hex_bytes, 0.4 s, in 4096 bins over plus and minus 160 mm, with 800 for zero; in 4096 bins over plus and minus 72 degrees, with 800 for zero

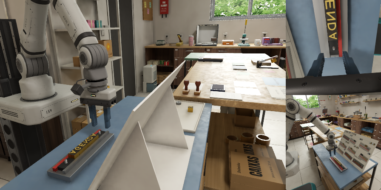R -151 301 619, 0 100 0, -94 0 35, 40. Base. Camera 364, -1 31 95, 100 3 0

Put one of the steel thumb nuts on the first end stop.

38D6EE6FA8047F47E1A21800800800
